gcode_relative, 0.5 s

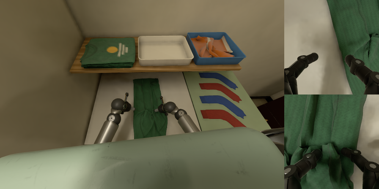R 444 -201 780, 36 9 -93, 22 -97 -1, 35, tips 0 -28 145, 23 103 129, 0 25 147, -23 103 129. L 448 66 873, 34 -14 -93, -40 -92 0, 49, tips 0 34 145, 23 -100 131, 0 -33 146, -23 -99 133. Base. Head -6 59. Camera 120 -8 1596, 51 -6 -86, -11 -99 0

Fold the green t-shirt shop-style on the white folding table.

T1 G91 G1 X0.0 Y0.7 Z-0.9 A0.0 B0.0 C0.0 S17.9
T1 M100 (thumb) 0.0 6.1 0.0
T1 M100 (middle) 0.0 -7.1 0.0
T2 G91 G1 X0.0 Y0.0 Z0.0 A0.0 B0.0 C0.0 S49.6
